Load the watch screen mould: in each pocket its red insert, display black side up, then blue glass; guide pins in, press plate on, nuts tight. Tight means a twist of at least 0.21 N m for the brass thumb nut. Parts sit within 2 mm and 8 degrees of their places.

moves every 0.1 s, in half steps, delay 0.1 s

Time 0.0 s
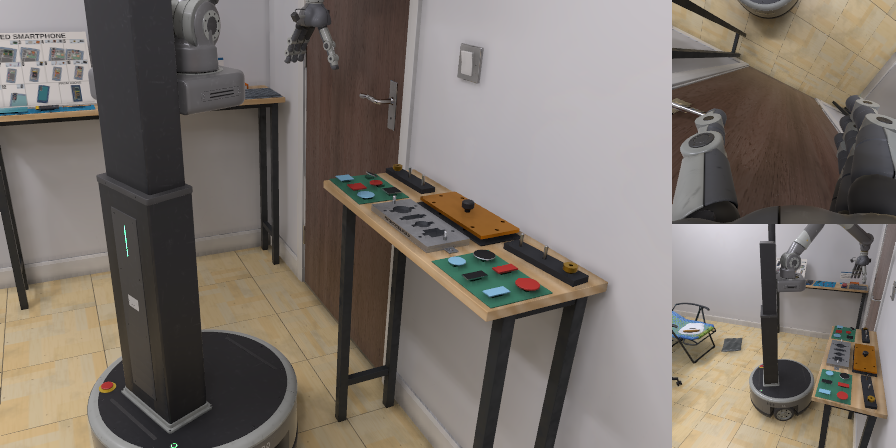C523 R487572763500600500427500568152t500408676i530590678m500590678r470590678e442459687

hold
B500500494
B500500481
R502500498 B500500468
B500500466
B500500477
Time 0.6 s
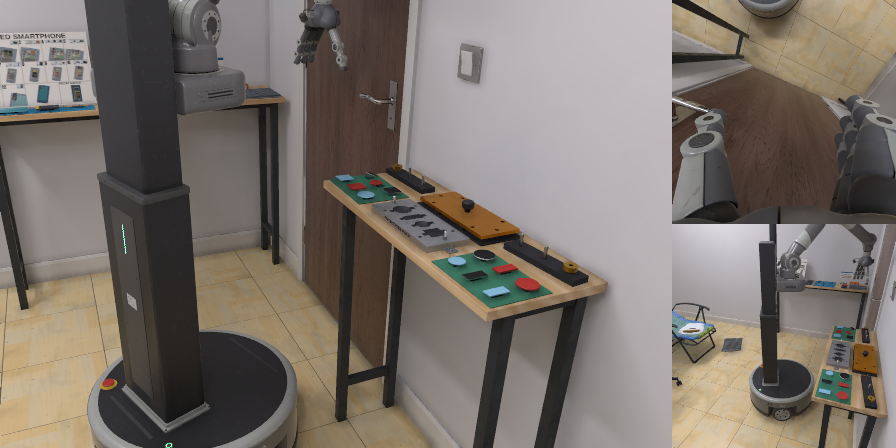C523 R497572757500600500432500573152t500408676i530590678m500590678r470590678e446459685

hold
B500500499
R498500502 B500500498
B500500495
B500500493
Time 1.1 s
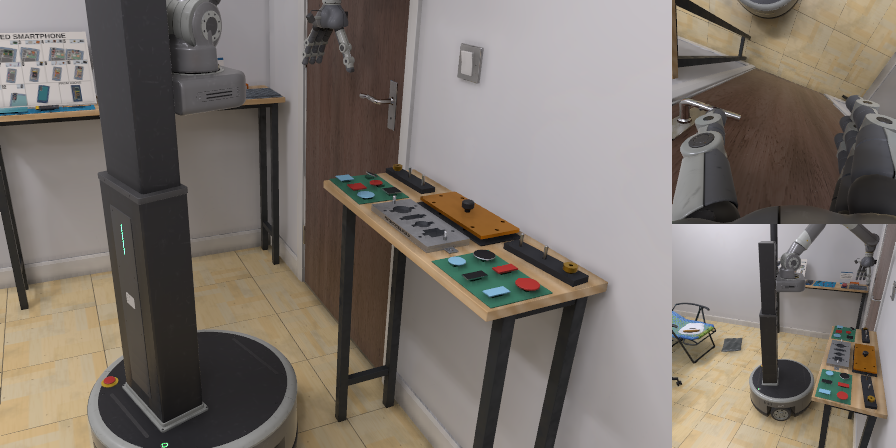C523 R501572754500600500434500575152t500408676i530590678m500590678r470590678e449459683

B500500492
B500500491
B500500489
B500500487
B500500486
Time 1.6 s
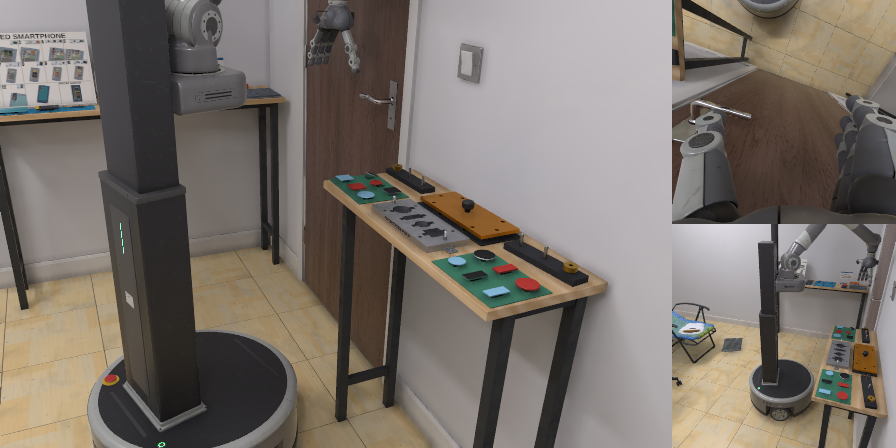C523 R506572751500600500437500578152t500408676i530590678m500590678r470590678e451459681

B500500486
B500500485
B500500484
B500500484
B500500483
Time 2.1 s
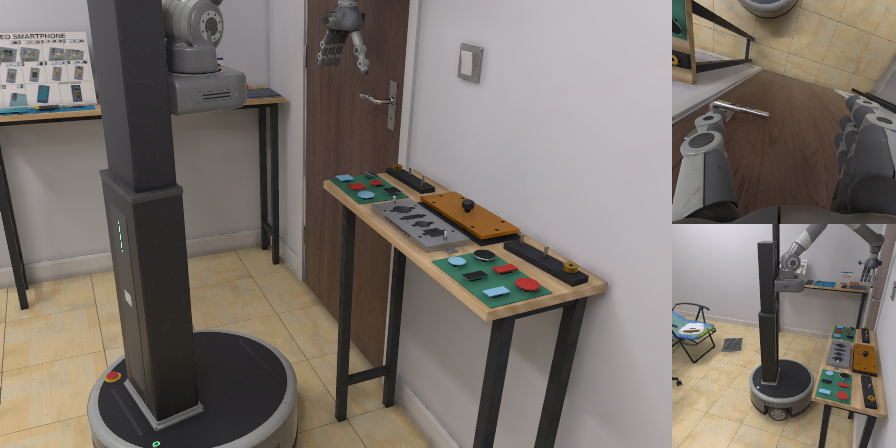C523 R514572745500600500442500581152t500408676i530590678m500590678r470590678e454459679

B500500483
B500500483
B500500483
B500500483
B500500483
